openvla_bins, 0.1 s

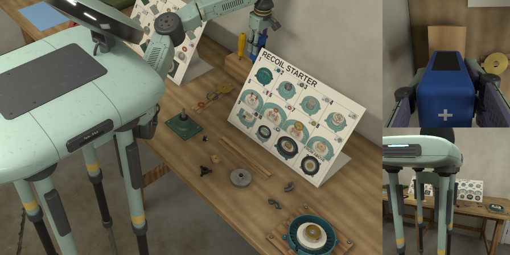R 257 -312 1690, 0 70 71, -76 46 -45, 41. Base. Camera 1163, 0 -70 -71

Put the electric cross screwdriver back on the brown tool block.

128 128 128 128 128 128 59 128 128 128
